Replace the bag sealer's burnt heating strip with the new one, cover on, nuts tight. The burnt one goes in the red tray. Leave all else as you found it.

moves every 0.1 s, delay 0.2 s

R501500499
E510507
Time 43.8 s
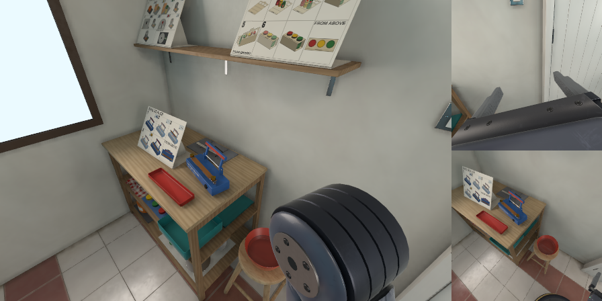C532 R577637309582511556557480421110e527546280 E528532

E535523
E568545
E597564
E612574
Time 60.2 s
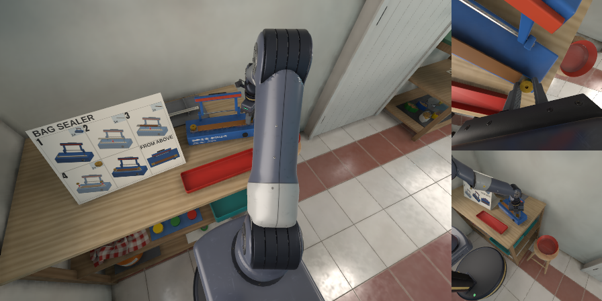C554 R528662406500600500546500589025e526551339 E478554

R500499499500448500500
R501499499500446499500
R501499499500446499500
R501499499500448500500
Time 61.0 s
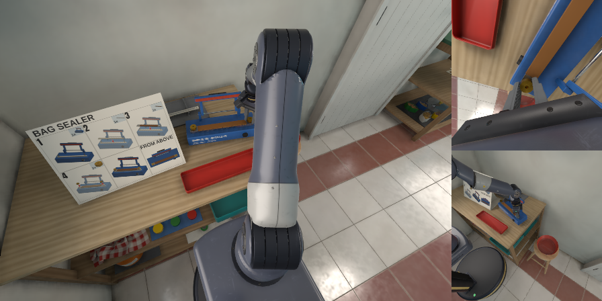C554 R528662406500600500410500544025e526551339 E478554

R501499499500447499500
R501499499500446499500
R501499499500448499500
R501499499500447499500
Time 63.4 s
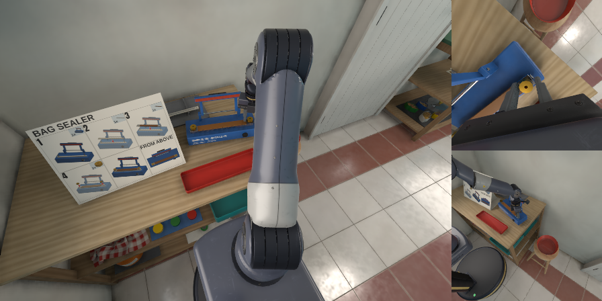C554 R528661406500600500597500478035e526551339 E478554

R500499500500543500500
R500499500500553500500
R500499499500554500500
R500500499501555500500
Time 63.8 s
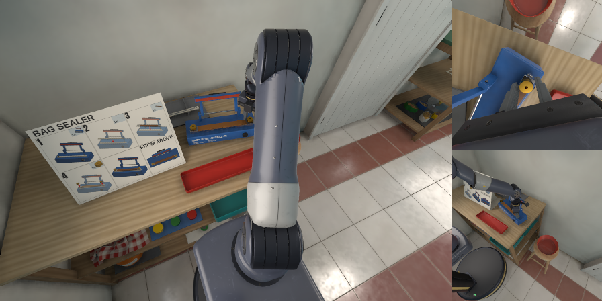C554 R528661406500600500579500439035e526551339 E478554

R500499499501555500500
R500499499500554500500
R500499499500554501500
R500500499500554501500
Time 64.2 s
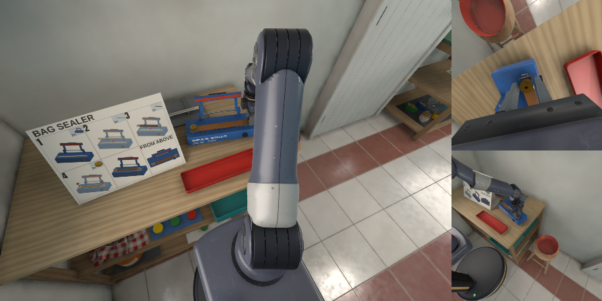C554 R528661406500600500508500400035e526551339 E478554

R501499499500554500500
R500499500500554500500
R500499500500555500500
R500500499500555500500
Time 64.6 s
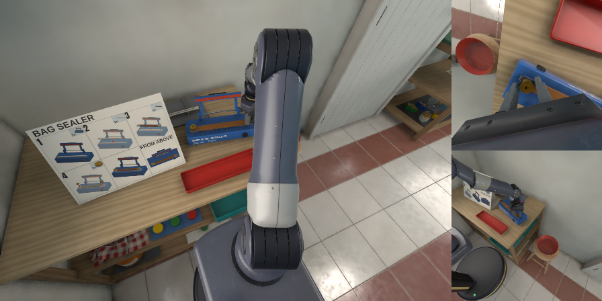C554 R528661406500600500433500425035e526551339 E478554

R500500499500554501500
R500499499501554501500
R501499499500555500500
R500499499500554500500
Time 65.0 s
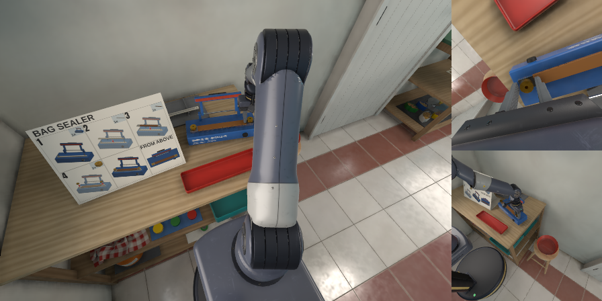C554 R528661406500600500400500509035e526551339 E478554

R500500499500553500500
R500499499500554500500
R501499499501555500500
R500499499501554500500
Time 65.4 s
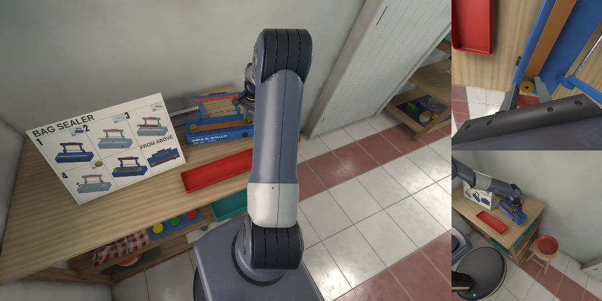C554 R528661406500600499431501573035e526551339 E478554

R500500499500554501500
R500500500500554501500
R501499500501554500500
R500499499501554500500
